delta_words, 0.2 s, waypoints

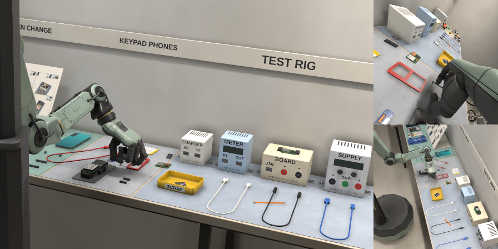R -151 718 1745, 1 100 0, 94 -1 -33, 18, tips 22 30 129, 23 81 131, 8 53 81, -13 49 73. Camera 746, 2 30 95, 100 -7 0

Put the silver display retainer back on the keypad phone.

R left 37 up 15 away 3 tipaway 0 close 15t501518492i503483493m500500497r500501498
